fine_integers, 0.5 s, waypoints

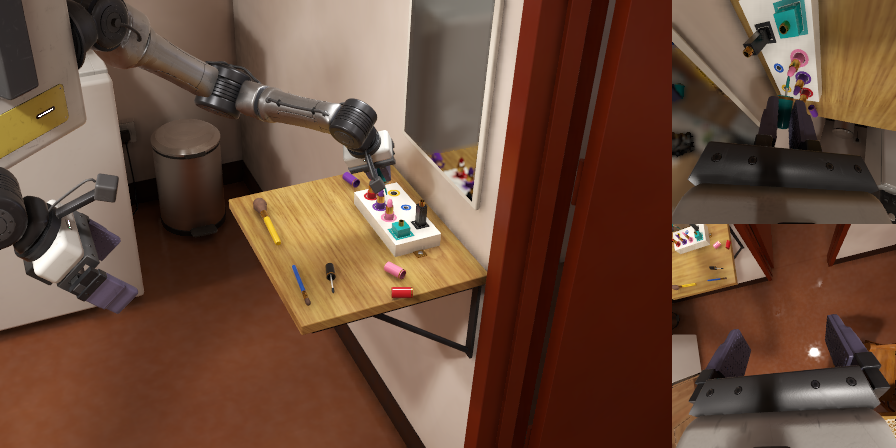R 505 -226 1319, 38 56 -74, 80 -59 -4, 94. L 444 582 1004, 11 48 -87, -85 -40 -33, 17. Base. Camera 1188 -824 2016, -42 69 -58, 85 52 1
50525,-22584,131903,-23602,-11668,-8936,9400,44409,58204,100427,-22756,13385,2092,1695,0,0,0

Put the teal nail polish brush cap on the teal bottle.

50523,-22614,131916,-23593,-11671,-8932,9400,50148,56737,97565,-18677,15448,8497,1347,4,0,-2
